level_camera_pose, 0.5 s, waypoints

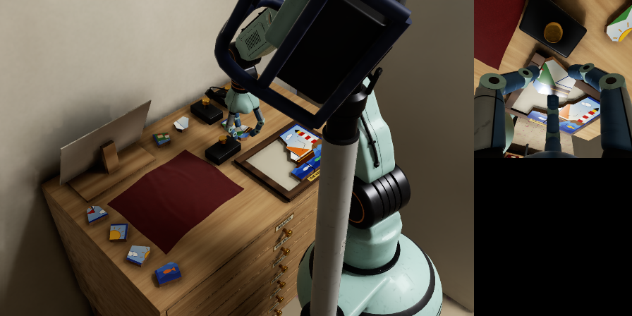R 17 924 1098, 0 100 0, 66 0 75, 44, tips 0 -29 147, 26 15 147, -26 15 147. Base. Camera 1027, 0 69 73, 100 0 0
R504731525500600500566500575044t500500500i500500500m500500500 B500500500

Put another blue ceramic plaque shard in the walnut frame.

R529737513500600499577501564029t500506498i492496497m509495497
